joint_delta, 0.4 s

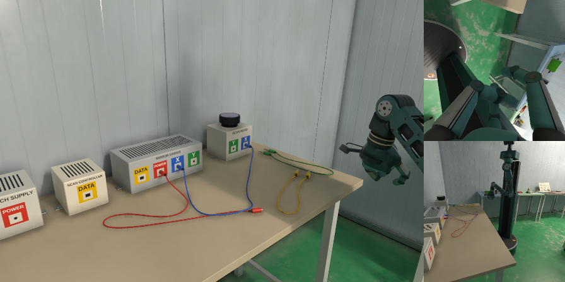R joints 62 -21 145 5 -113 90, 100 -207 929, -43 -42 -80, -76 -30 57, 34, tips 0 29 106, 20 12 152, -21 12 152. Torso joints 732. Base. Camera 467 650 1324, 15 -93 -33, -99 -16 0

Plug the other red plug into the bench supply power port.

R489502496496501508499t500500500i500500500m500500500 B499500524
